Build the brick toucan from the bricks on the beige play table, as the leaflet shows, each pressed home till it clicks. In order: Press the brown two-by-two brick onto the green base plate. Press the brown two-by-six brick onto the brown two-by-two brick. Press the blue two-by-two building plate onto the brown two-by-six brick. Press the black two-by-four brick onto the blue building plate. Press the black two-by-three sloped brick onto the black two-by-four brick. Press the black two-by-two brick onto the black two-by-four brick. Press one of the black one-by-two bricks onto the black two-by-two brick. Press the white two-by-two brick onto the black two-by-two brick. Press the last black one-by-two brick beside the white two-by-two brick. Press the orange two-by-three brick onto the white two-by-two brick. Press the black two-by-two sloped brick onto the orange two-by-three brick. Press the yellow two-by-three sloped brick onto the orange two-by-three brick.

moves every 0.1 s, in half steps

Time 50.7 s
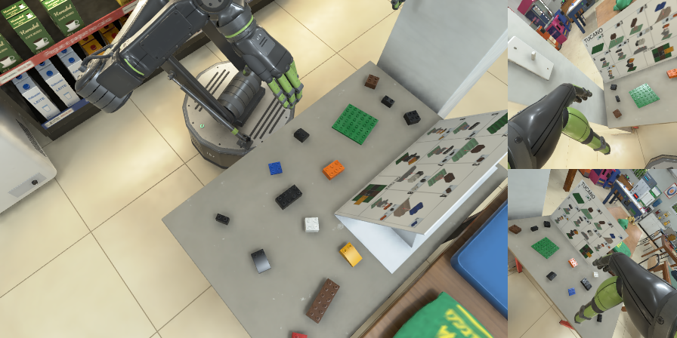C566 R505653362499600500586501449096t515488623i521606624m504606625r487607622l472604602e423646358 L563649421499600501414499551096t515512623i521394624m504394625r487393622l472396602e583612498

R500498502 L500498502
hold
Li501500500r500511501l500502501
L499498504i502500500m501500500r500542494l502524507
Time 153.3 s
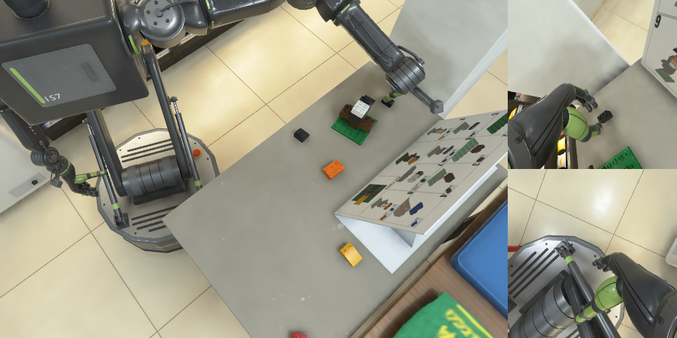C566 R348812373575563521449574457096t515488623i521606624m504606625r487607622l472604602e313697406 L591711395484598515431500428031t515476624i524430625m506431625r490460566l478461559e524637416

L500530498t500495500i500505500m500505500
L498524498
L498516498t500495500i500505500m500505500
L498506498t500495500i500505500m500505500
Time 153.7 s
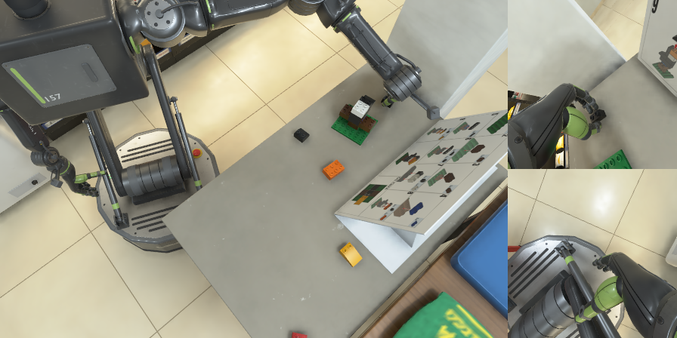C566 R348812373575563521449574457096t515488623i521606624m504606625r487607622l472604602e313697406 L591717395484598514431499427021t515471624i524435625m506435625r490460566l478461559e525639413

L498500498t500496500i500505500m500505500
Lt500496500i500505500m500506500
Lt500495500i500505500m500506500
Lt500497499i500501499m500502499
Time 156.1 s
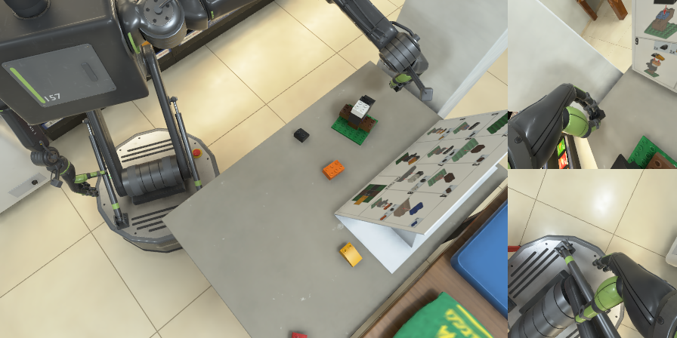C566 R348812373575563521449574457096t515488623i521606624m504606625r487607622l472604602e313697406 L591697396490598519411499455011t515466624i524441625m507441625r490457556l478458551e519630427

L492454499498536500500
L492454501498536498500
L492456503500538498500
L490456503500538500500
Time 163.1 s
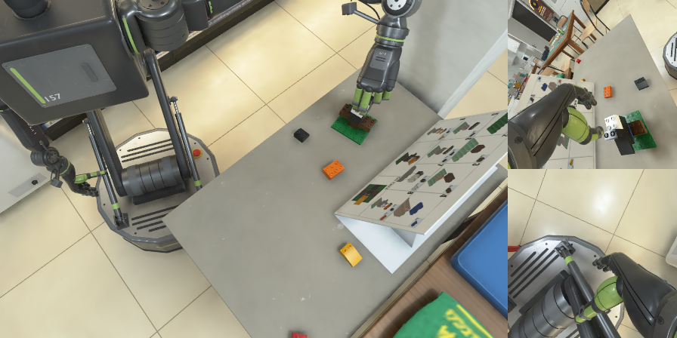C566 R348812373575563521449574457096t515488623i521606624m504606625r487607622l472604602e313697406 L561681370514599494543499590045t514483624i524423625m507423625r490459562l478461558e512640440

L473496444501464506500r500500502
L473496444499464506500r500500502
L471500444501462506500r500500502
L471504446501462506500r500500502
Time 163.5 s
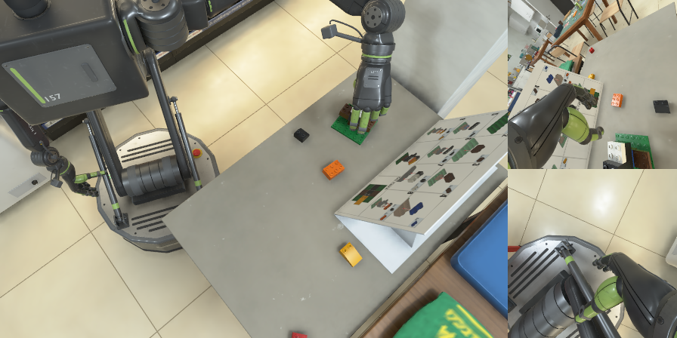C566 R348812373575563521449574457096t515488623i521606624m504606625r487607622l472604602e313697406 L555682359511599499516499599045t514483624i524423625m507423625r490459565l479461559e511638441

L473510446499464506500
L474518450499464506500e505498495
L478530455499464506500e505494493
L481538459499462506500e505492495
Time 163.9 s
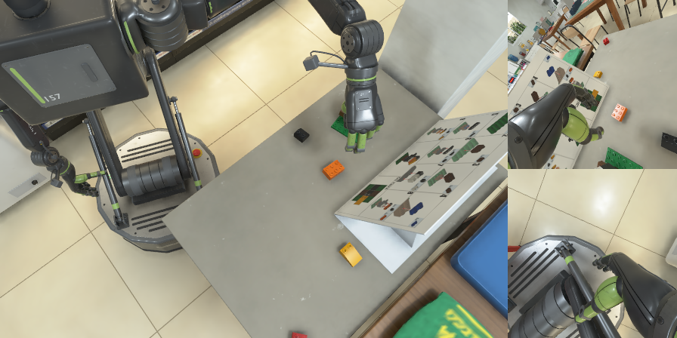C566 R348812373575563521449574457096t515488623i521606624m504606625r487607622l472604602e313697406 L551686349508600501492500600045t514483624i524423625m507423625r490459566l479461559e512636439

L484546468499462506500e507492489
L487548474497464506500
L490554483497464506500
L492554487497464506500
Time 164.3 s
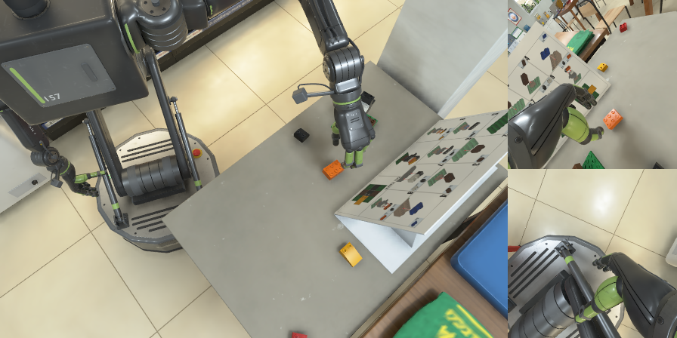C566 R348812373575563521449574457096t515488623i521606624m504606625r487607622l472604602e313697406 L548699344502600501462500592045t514483624i524423625m507423625r490459566l479461559e514634436

L495548491498468504500
L499542494498472504500
L499536496500480502500
L498528498500488502500
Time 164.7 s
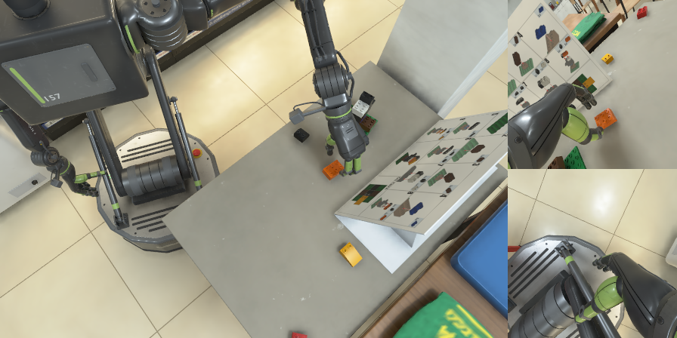C566 R348812373575563521449574457096t515488623i521606624m504606625r487607622l472604602e313697406 L548708343500600500446500584045t514483624i524423625m507423625r490459566l479461559e516634433

L498514500500494500500
hold
hold
hold
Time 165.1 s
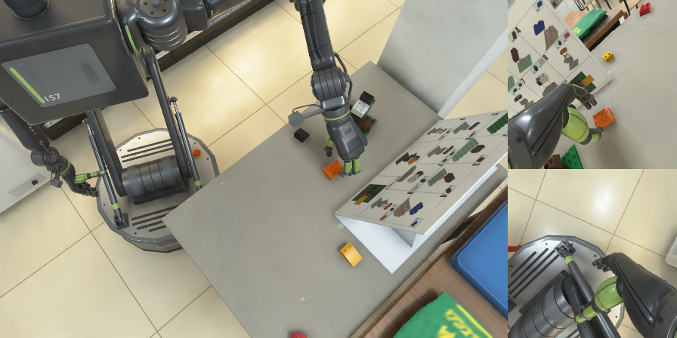C566 R348812373575563521449574457096t515488623i521606624m504606625r487607622l472604602e313697406 L547709343500600500444500583045t514483624i524423625m507423625r490459566l479461559e517634433

L506510499500498500500
L510522501500496500500
L506530501
L502530500t501495500i500505500m500505500
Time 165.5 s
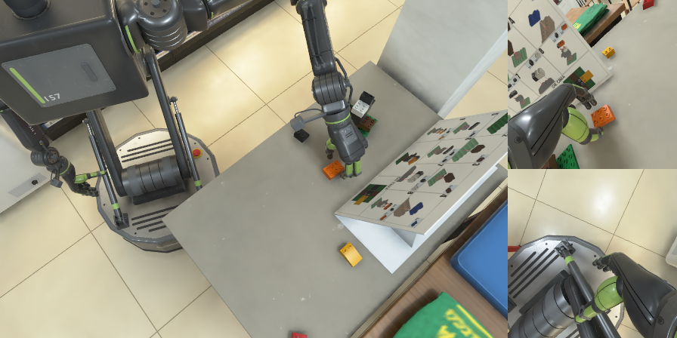C566 R348812373575563521449574457096t515488623i521606624m504606625r487607622l472604602e313697406 L549715344500600500443500582045t514483624i524423625m507424625r490459566l479461559e517635431

L500526500
L498516498t500495500i500505500m500505500
L498508498t500496500i500505500m500505500
Lt500496500i500504500m500505500
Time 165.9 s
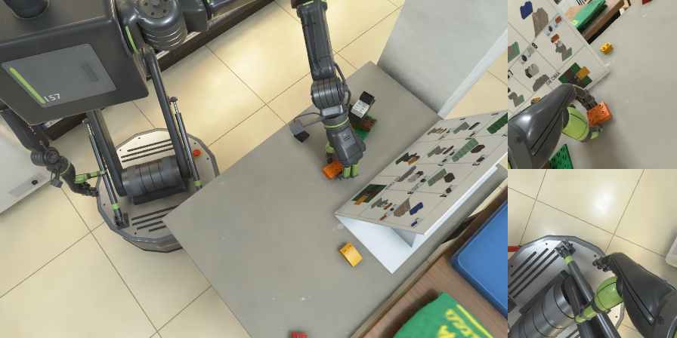C566 R348812373575563521449574457096t515488623i521606624m504606625r487607622l472604602e313697406 L549718344500600500443500582031t515477624i524431625m507431625r490459566l479461559e518635430

Lt500496500i500505500m500505500
Lt500501500i500505500m500502500
Lt500496499i499501500m500502499
Lt501486497i499504499m499505498r500500498l500499498
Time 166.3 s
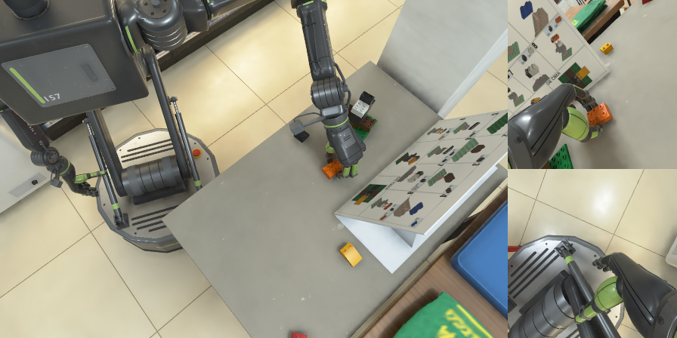C566 R348812373575563521449574457096t515488623i521606624m504606625r487607622l472604602e313697406 L549718344500600500443500582029t515477625i524433626m507433625r490459566l479461559e518635430

Lt502478494i499507498m499508497r500500497l500500497
L500496498t502478494i499509497m499510496
L498488498t502478494i499511497m500511496r500500497l501500498
L498478498r500500497l501499498
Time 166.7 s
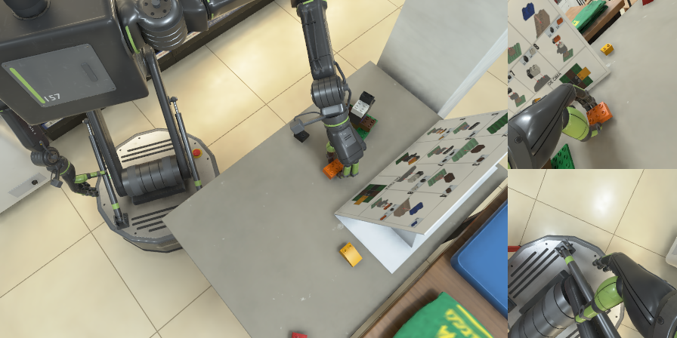C566 R348812373575563521449574457096t515488623i521606624m504606625r487607622l472604602e313697406 L549716344500600500443500582026t515474624i524433625m506433625r490459562l479461556e518635430

L498464498l501499498
L498458498r500500497l500500498e490500519
L498470498
Lr499499497l500500498
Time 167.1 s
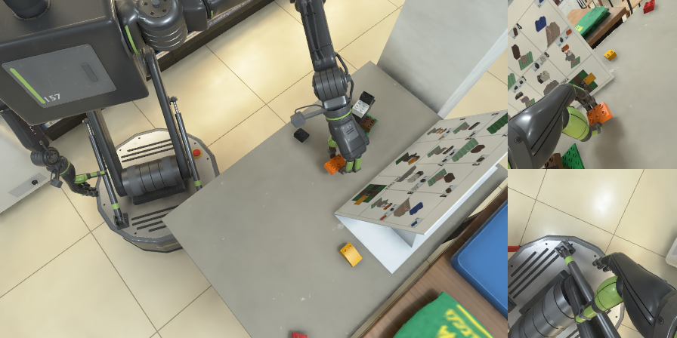C566 R348812373575563521449574457096t515488623i521606624m504606625r487607622l472604602e313697406 L549710344500600500443500582026t515474624i524433625m507433625r491459559l479460554e517635433

hold
hold
Lr500499499l500499499
L498494498
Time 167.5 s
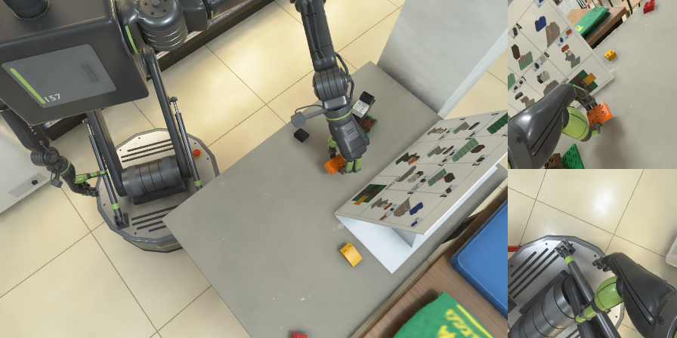C566 R348812373575563521449574457096t515488623i521606624m504606625r487607622l472604602e313697406 L549710344500600500443500582026t515474624i524433625m507433625r490458557l479460552e517635433

L500474498500496500500
L500448500500492500500r500499499l500499499
L501426504500490500500
L505412511500488500500
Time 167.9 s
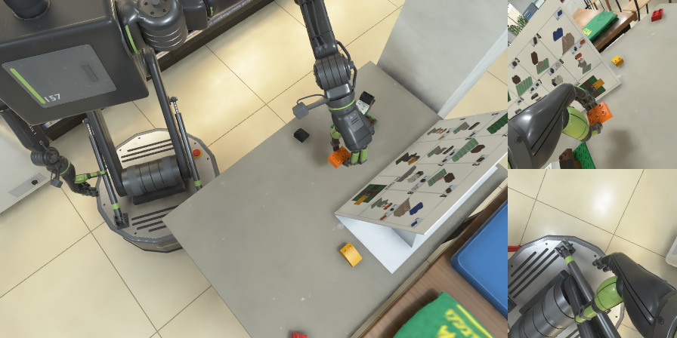C566 R348812373575563521449574457096t515488623i521606624m504606625r487607622l472604602e313697406 L550697345500600499438501578026t515474624i524433625m507433625r490457556l478458551e515634436

L509410523500488502500e480500528
L516418536500488502500
L526436552500486500500
L532456567500486500500
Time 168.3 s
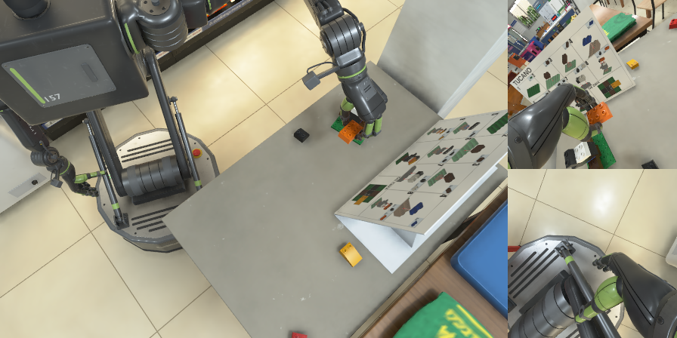C566 R348812373575563521449574457096t515488623i521606624m504606625r487607622l472604602e313697406 L554682355500600499430501571026t515474624i524433625m507433625r490457556l478458551e510633442

L536476577500486500500
L538492580500488500500
L533504571500488502500e468504532
L527510558500490502500e472508527
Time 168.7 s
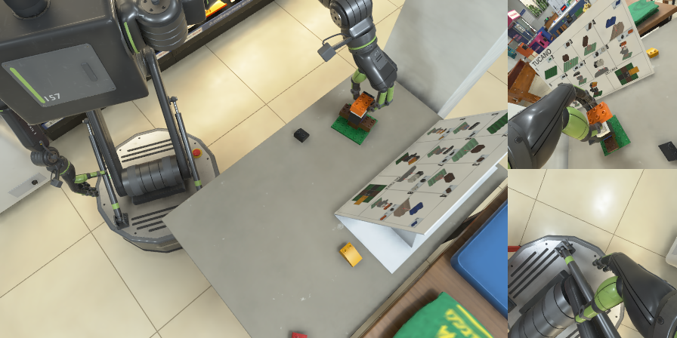C566 R348812373575563521449574457096t515488623i521606624m504606625r487607622l472604602e313697406 L561680370499600498424501565026t515474624i524433625m507433625r490457556l478458551e502632451

L517518537500494500500
L508520517500496498500
L501514504
hold
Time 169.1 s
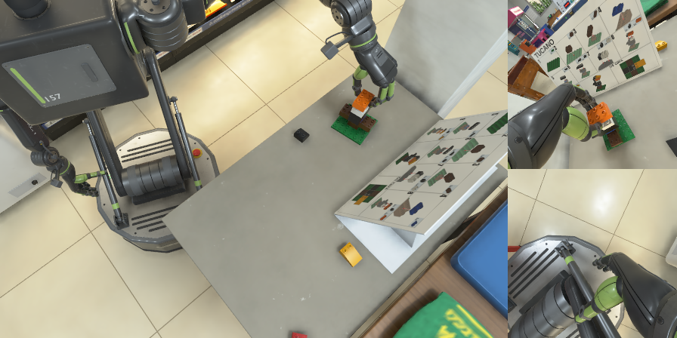C566 R348812373575563521449574457096t515488623i521606624m504606625r487607622l472604602e313697406 L564684375500600498422501563026t515474624i524433625m507433625r490457556l478458551e500633453

hold
hold
L494500497502502500500
L492504497504502501500
L494514497
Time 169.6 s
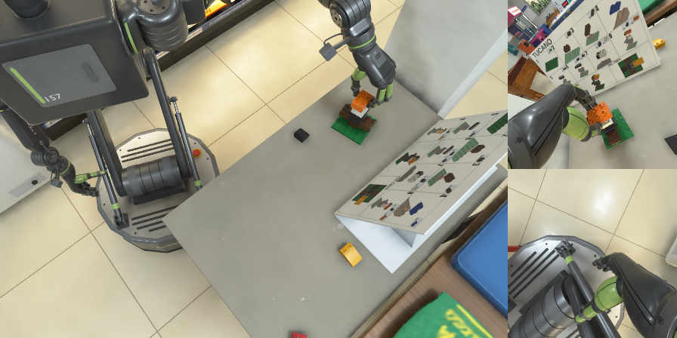C566 R348812373575563521449574457096t515488623i521606624m504606625r487607622l472604602e313697406 L563685375500600500423500563026t515474624i524433625m507433625r490457556l478458551e500633453

L497522496
L500522498
L502516500
L504506499
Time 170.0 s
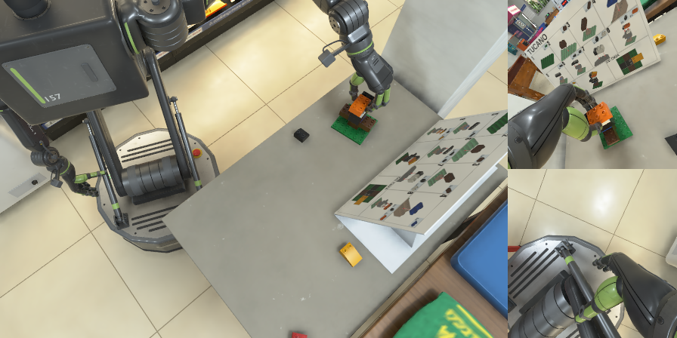C566 R348812373575563521449574457096t515488623i521606624m504606625r487607622l472604602e313697406 L563689376499600500423500563026t515474624i524433625m507433625r490457556l478458551e500633452

L506500497
L502502498
L494504499
L494510501
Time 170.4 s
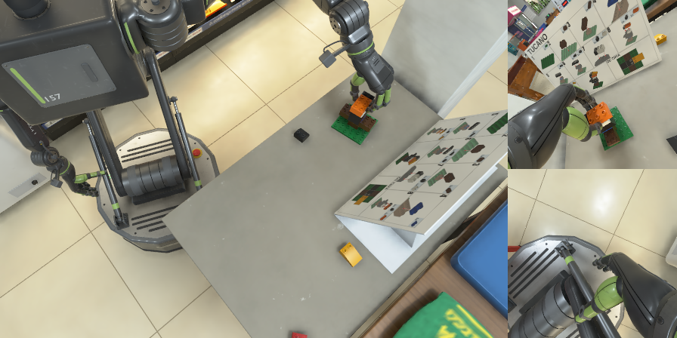C566 R348812373575563521449574457096t515488623i521606624m504606625r487607622l472604602e313697406 L564690375500600499423500563026t515474624i524433625m507433625r490457556l478458551e500633452

L496516501
L498516502
hold
hold
L498504498t500489498i499506499m500505499
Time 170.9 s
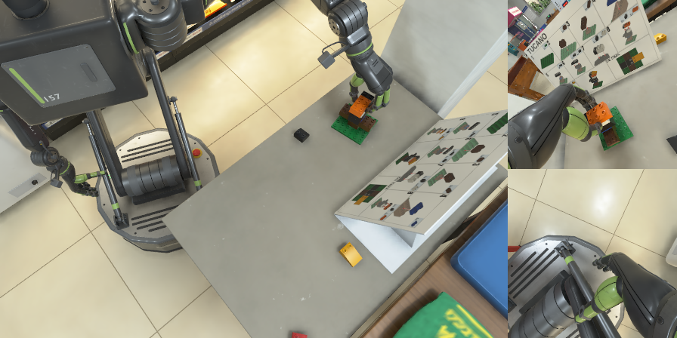C566 R348812373575563521449574457096t515488623i521606624m504606625r487607622l472604602e313697406 L564691376500600499423501563026t515474624i524433625m507433625r490457556l478458551e500633452

L500498498t500501500i500501500m500501500
Lt500502500i500498500m500498500
Lt500503500i500496500m500496500
L498498498t500507500i500490500m500491500r500501502l500501501
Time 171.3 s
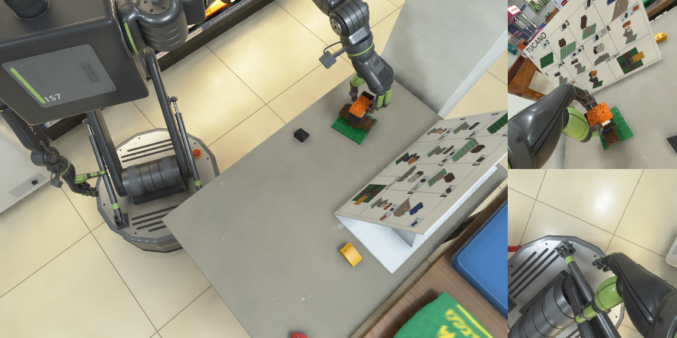C566 R348812373575563521449574457096t515488623i521606624m504606625r487607622l472604602e313697406 L564691376500600500423500563032t515477625i524431625m507431625r490457556l478458551e500633452

L499492496t500507500i500492500m500492500r500503503l501503503
L499472496t500504500r500502506l501502505
L492452497i500499500r500501504e493498505
L467444494500502500500l500500502e482500516
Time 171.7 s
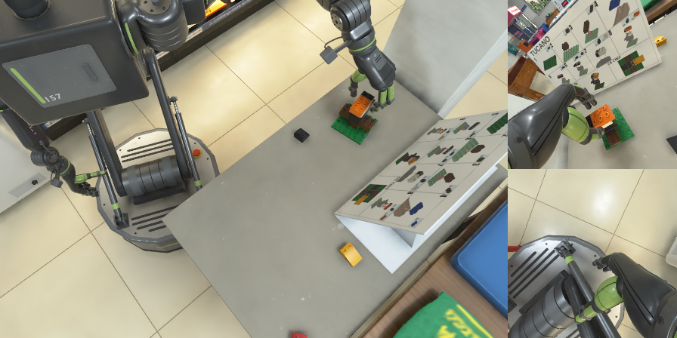C566 R348812373575563521449574457096t515488623i521606624m504606625r487607622l472604602e313697406 L563686375500600500423500563045t515483625i524423626m507423625r490460561l479461555e500633452

L439448488r500500502l500500502
L419464486500502500500
L409484484r500500502
L408504482500502500500r500500502l500500502e469498520
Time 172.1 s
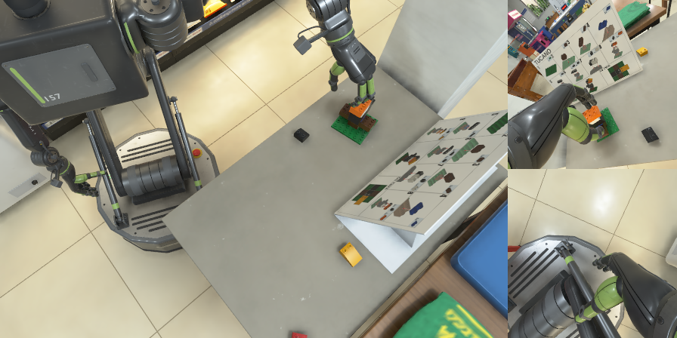C566 R348812373575563521449574457096t515488623i521606624m504606625r487607622l472604602e313697406 L547678373500600499424501564045t515483625i524423626m507423625r490460563l478461557e494631457

L411522485502502502500r500500502e473504519
L425544486502502502500r500500502e482508512
L439564486500504500500l501500501e487510510
L455580488e496516503
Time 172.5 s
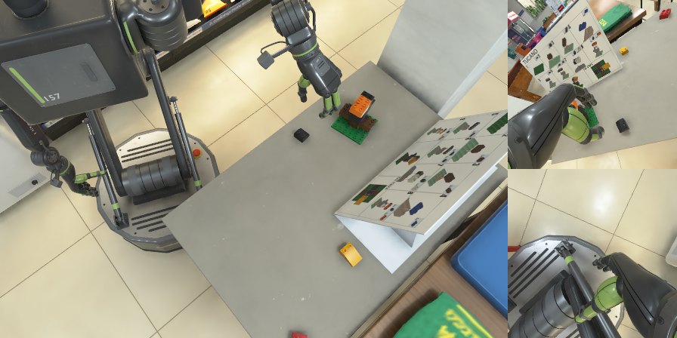C566 R348812373575563521449574457096t515488623i521606624m504606625r487607622l472604602e313697406 L532685371500600500424500565045t515483625i524423626m507423625r490460566l478461559e490632459

L471586492500502502500e504522499
L482578496e506524497
L490566497500502500500e506524497
L496550498
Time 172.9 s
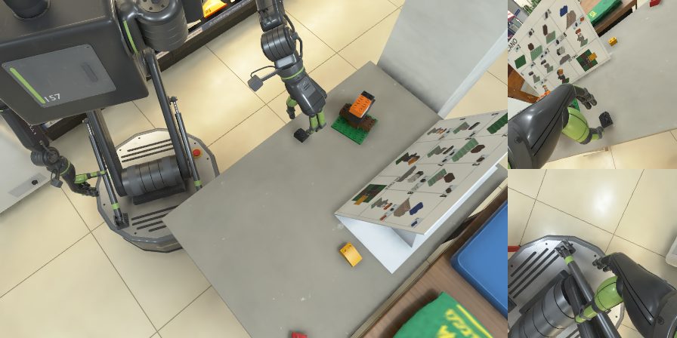C566 R348812373575563521449574457096t515488623i521606624m504606625r487607622l472604602e313697406 L526705370500600500426500567045t515483625i524423626m507423625r490460566l479461560e492637459

L498536498
L498518498
hold
hold
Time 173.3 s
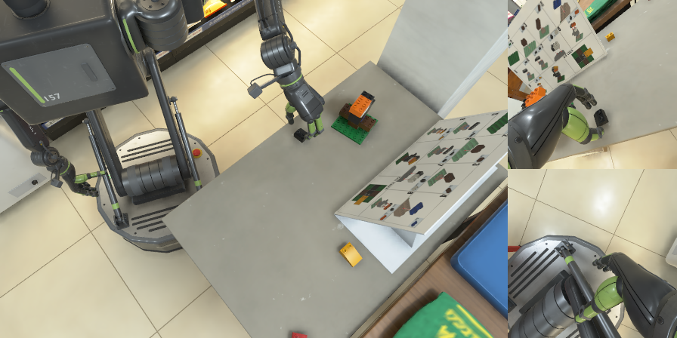C566 R348812373575563521449574457096t515488623i521606624m504606625r487607622l472604602e313697406 L526710370500600500426500567045t515483625i524423626m507423625r490460566l479461560e493639458

L506508497502504500500
L513522496502506500500
L508530497500504500500
L502530498t500495500i500505500m500505500
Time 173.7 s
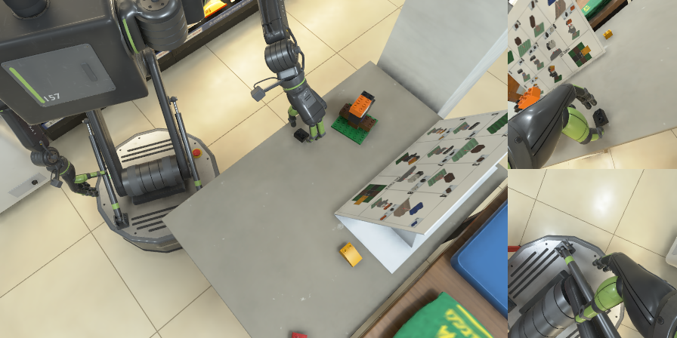C566 R348812373575563521449574457096t515488623i521606624m504606625r487607622l472604602e313697406 L528714370500600500428500569045t515483625i524423626m507423625r490460566l479461560e495640457

L498524498
L499516496t500495500i500506500m500505500
L498508498t500495500i500506500m500505500
Lt500496500i500506500m500505500
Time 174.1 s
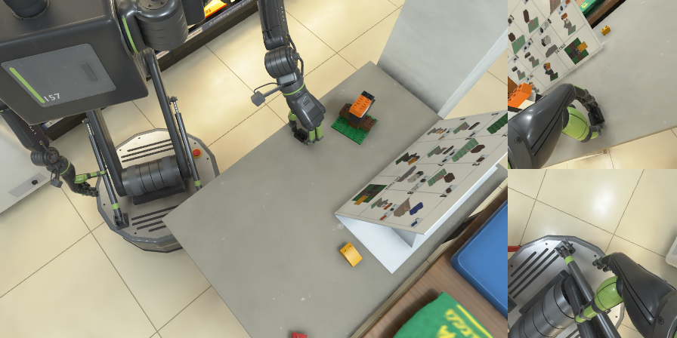C566 R348812373575563521449574457096t515488623i521606624m504606625r487607622l472604602e313697406 L528718369500600500428500569033t515477625i524430626m507429625r490460566l479461560e496642456

Lt500495500i500506500m500505500
Lt500500499i500501500m500505500
L500498498t500494499i499503499m500502499
Lt501485497i499506498m499504498r500500498l500500498
